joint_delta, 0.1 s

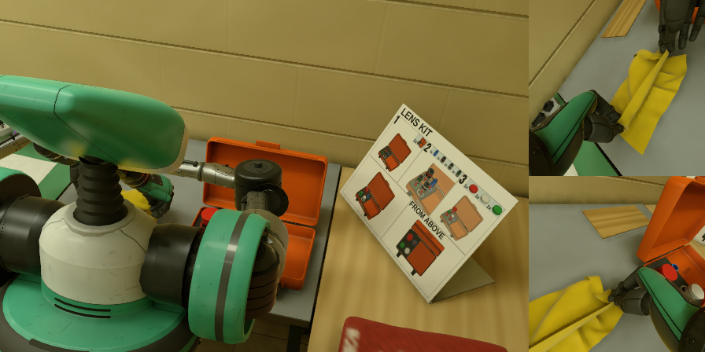R joints 89 -3 -94 81 54 -97 143, 494 123 46, 8 28 -96, 58 -79 -18, 0, tips 16 54 121, 23 48 125, 6 49 125, -13 47 122, -28 49 109. L joints 39 67 -33 104 74 -65 -3, 504 314 40, -16 3 -99, -87 47 15, 0, tips 13 -41 124, 21 -49 125, 5 -48 125, -13 -47 122, -27 -49 109. Torso joints 206. Base. Camera -478 -336 950, 78 14 -60, 21 -98 5

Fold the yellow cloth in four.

R465489503493470482502501t504528482i495479489m498489494l500500500 L474512494510497524488500t507460477i497524487m500511494r500500500l500499500 T501 B500500500
